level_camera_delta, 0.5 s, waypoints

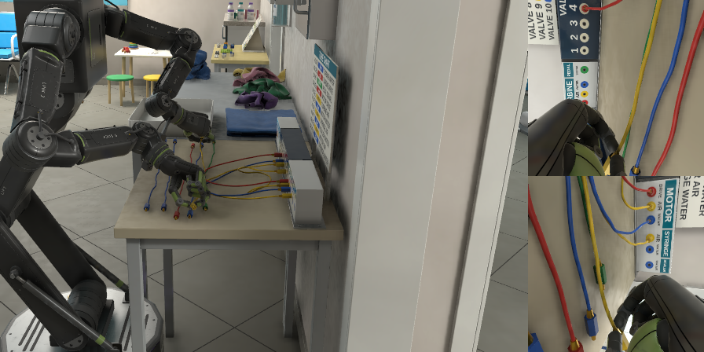R -153 568 1311, 22 70 -68, 95 1 31, 0, tips 18 36 106, 19 56 107, 7 44 65, -10 42 58, -22 41 53. L -187 564 1859, 9 70 70, -99 0 13, 0, tips 18 -36 106, 19 -55 107, 7 -44 65, -10 -42 58, -21 -41 53. Base. Camera 597, 1 34 94, 100 -3 0

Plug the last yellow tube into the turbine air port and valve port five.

R487485539502459503500t500501499i500499499m500500502r500500502l501499501 L492483489500519502500t500499499i500502499m500501501r500500501l500500502 B500500500
